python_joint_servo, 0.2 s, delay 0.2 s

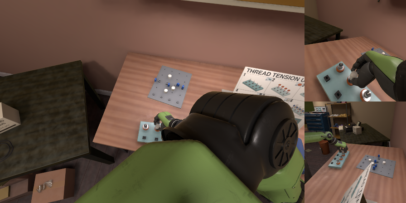R joints -45 20 126 -40 48, 255 -214 81, 11 26 -96, 92 -39 0, 17, tips 11 31 124, 25 63 126, 6 64 125, -10 43 55. Torso joints 849. Base. Head -40 62. Camera 99 -41 785, 36 -30 -88, -64 -77 0
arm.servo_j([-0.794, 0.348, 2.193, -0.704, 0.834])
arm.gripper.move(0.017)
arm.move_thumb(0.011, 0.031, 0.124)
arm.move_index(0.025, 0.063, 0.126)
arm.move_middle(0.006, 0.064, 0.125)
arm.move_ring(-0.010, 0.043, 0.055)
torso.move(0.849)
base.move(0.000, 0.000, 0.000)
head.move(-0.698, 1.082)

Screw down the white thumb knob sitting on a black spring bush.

arm.servo_j([-0.790, 0.344, 2.190, -0.706, 0.835])
arm.gripper.move(0.033)
arm.move_thumb(0.013, 0.022, 0.124)
arm.move_index(0.024, 0.073, 0.125)
arm.move_middle(0.007, 0.073, 0.125)
arm.move_ring(-0.010, 0.041, 0.060)
head.move(-0.697, 1.082)
